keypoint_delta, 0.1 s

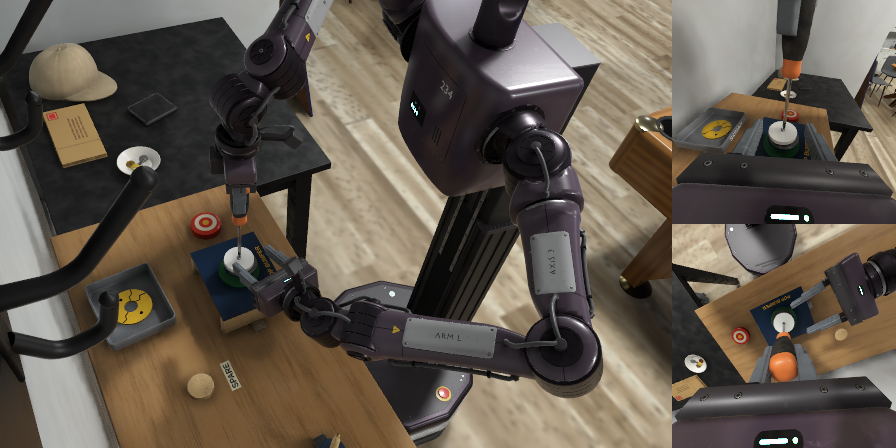R -80 769 693, -1 100 0, 18 0 -98, 29. L -47 886 650, -61 27 74, 77 0 64, 60. Base. Camera 1047, 9 76 64, 99 -12 0

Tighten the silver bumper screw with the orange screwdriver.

R500505500502500471498500529 L500500500 B500500500
